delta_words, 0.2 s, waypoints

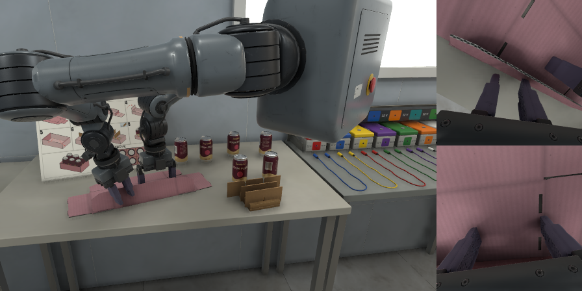R -195 496 890, 0 100 0, 87 0 50, 93. L -272 468 778, 17 96 20, 62 -26 74, 32. Base. Camera 511, 1 36 93, 100 -2 0

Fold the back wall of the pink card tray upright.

R right 4 down 10 near 1 ccw 1 tipright 1 open 1 L left 6 down 12 away 12 tipaway 0 open 1 B500500500
